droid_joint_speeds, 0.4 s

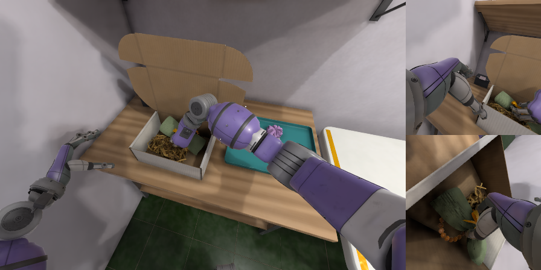R joints 67 14 -51 73 60 -72 -125, 559 20 814, 64 25 -73, -72 51 -47, 21, tips 15 21 125, 21 58 127, 3 57 126, -13 50 122. L joints 2 22 18 117 75 -30 4, 461 256 925, 55 -67 -50, -83 -40 -39, 96, tips 15 12 123, 21 -106 124, 4 -106 125, -13 -107 122. Torso joints 454. Base. Head -9 52. Camera 151 -11 1333, 61 -9 -78, -15 -99 0

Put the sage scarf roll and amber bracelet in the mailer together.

[-0.03, -0.02, -0.01, -0.06, -0.01, 0.06, -0.05, 0.94, 0.000, 0.000, 0.000, 0.000, 0.000, 0.000, 0.000, 0.000, 0.000, 0.000, 0.000, 0.000, 0.00, 0.00, 0.00, 0.00, 0.00, 0.00, 0.00, 0.00, 0.000, 0.000, 0.000, 0.000, 0.000, 0.000, 0.000, 0.000, 0.000, 0.000, 0.000, 0.000, 0.000, 0.000, 0.000, 0.000, 0.00, 0.00]
